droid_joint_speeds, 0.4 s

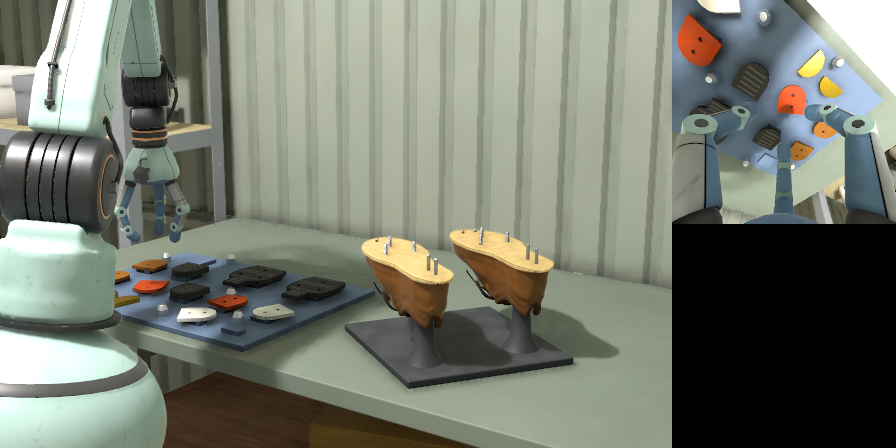R joints -35 20 112 -9 41 -55, 349 259 901, 0 0 -100, -11 99 0, 58, tips 0 -41 146, 30 18 146, -30 17 146. Torso joints 232. Base. Camera -780 -982 1295, 78 59 -23, 60 -80 -1

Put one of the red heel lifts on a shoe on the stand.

[-0.08, 0.24, -0.04, -0.06, -0.19, 0.33, 0.55, 0.000, 0.000, 0.000, 0.000, 0.000, 0.000, 0.000, 0.000, 0.000, 0.000, 0.000, 0.000, 0.000]
